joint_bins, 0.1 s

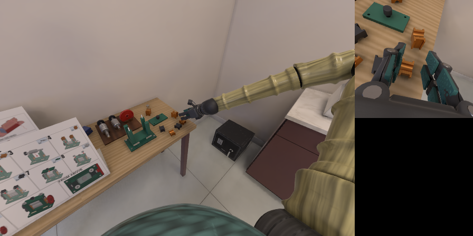R joints 137 49 24 125 32 16 82, 734 -208 857, 63 43 -65, 57 -82 0, 42. Torso joints 502. Camera 133 -20 1360, 74 -17 -65, -23 -97 0

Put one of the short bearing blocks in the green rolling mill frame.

123 129 131 127 126 130 128 95 128
